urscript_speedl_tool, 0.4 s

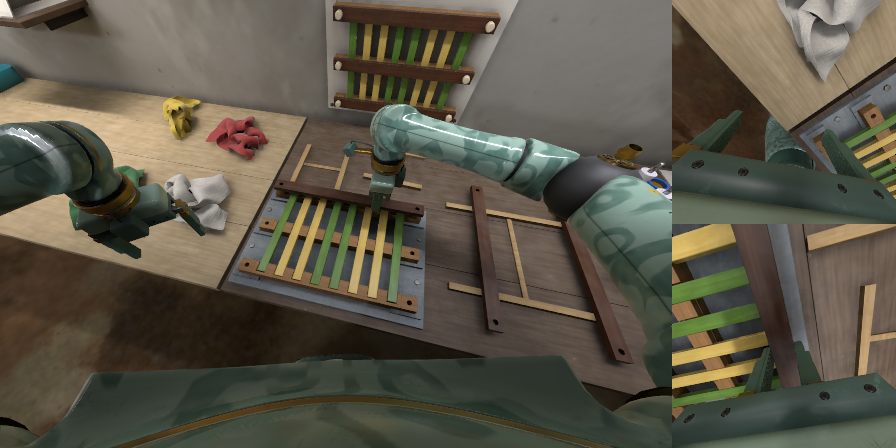R 106 455 363, 0 100 0, 24 0 97, 29. L -333 391 213, 0 100 0, 91 0 42, 110. Base. Camera 519, 0 84 54, 100 0 0

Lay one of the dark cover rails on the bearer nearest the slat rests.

speedl(in_tool([0.000, 0.000, 0.024, -0.02, 0.01, 0.00]), a=5) # right
rq_move(255) # right
speedl(in_tool([0.000, 0.000, 0.000, 0.00, 0.00, 0.00]), a=5) # left
rq_move(0) # left
set_base([0.000, 0.000, 0.000])
